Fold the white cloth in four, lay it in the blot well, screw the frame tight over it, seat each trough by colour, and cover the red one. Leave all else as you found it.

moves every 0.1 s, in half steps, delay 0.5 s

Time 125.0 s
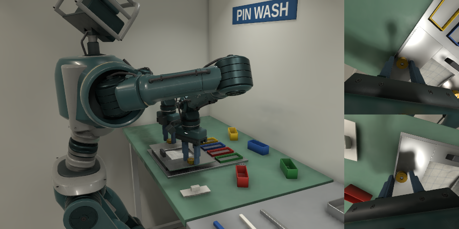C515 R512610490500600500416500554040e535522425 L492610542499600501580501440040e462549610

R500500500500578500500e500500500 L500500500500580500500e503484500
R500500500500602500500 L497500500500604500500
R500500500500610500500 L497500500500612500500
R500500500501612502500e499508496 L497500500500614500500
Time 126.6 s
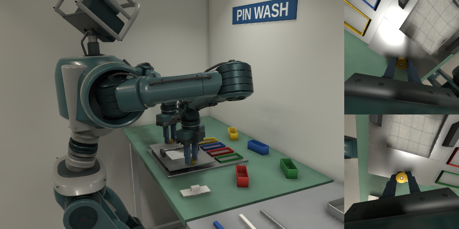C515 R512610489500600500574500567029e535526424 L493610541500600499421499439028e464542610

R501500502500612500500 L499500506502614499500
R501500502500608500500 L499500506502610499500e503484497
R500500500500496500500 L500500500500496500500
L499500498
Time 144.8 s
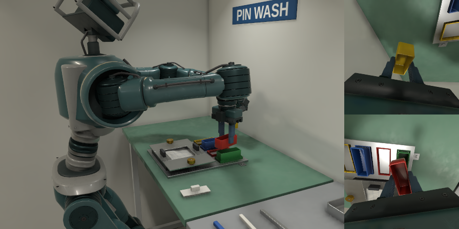C515 R546599512500600499554499416034e537530442 L567600572503590543400499509035e494540569

hold
hold
R500520497
R500540497
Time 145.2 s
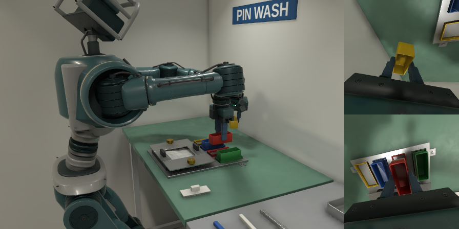C515 R545601523500600499535499406034e537530450 L567600572503590543400499509035e494540569

R500544497
R500538500
R500528500
R500520500
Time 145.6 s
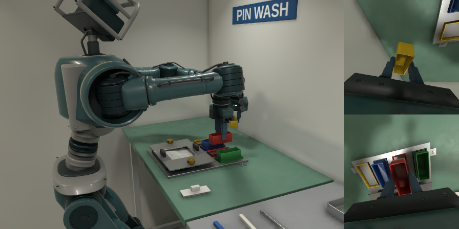C515 R545601523500600499534499406034e537530450 L567600572503590543400499509035e494540569

R500514500
R500512500
hold
hold
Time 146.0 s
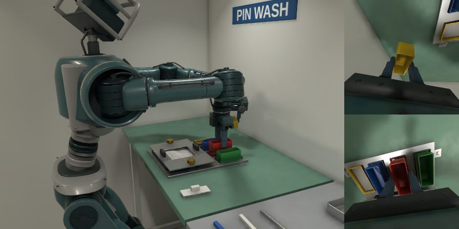C515 R545610523500600499535499406034e537535451 L567600572503590543400499509035e494540569

hold
R500500500500500500500
hold
hold
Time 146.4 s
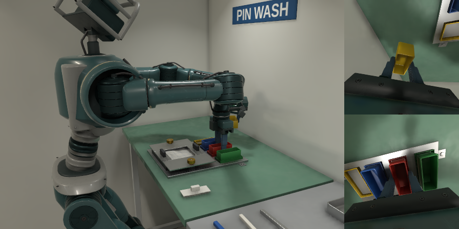C515 R545613523500600499535499406034e537536451 L567600572503590543400499509035e494540569

hold
R500500500500500500512
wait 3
R500492500
R500470500
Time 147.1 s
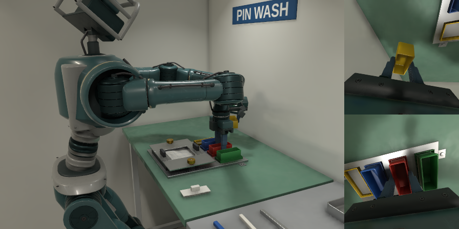C515 R545613523500600499535499406035e537536451 L567600572503590543400499509035e494540569

R498450491498500501487 L495498497500506500500
R489446470500500503500 L481494487496520501500
R475454448499500506500 L464488478493534504500
R466470427499502506500 L449486469493548504500
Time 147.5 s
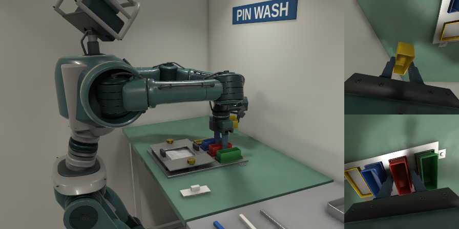C515 R545612523500600499535499406046e537536451 L567600572503590543400499509035e494540569

R460482414498502507500 L441486466493556504500
R458490408498502507500 L441490466494558502500
R459492407498504507500 L441496466496558501500e457486561
R458496405498504507500 L440504464497558500500e461486550
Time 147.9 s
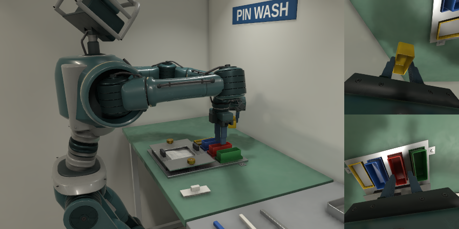C515 R543603518499600499535500406033e537532447 L565599571507591541402499519035e492539573

R456500406498502507500e474498412 L441510463502558499500e459494544
R456502406496502508500 L441516463503560497500
R459504407498502507500 L446514466503556495500
R459512407498502507500 L453518474503544495500
